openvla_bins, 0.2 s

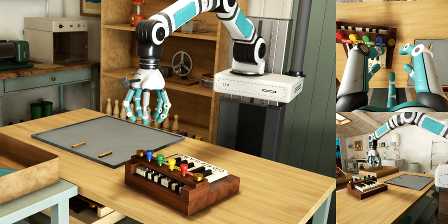R -65 13 1256, -5 96 26, 4 -26 97, 64, tips 0 -41 146, 38 -12 147, 23 32 146, -23 33 146, -38 -12 147. Base. Camera 1358, 5 -96 -26

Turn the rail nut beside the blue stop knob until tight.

146 109 148 128 128 128 129 128 126 128 130 127 128 129 130 128 127 129 128 126 127 128 128 128 128
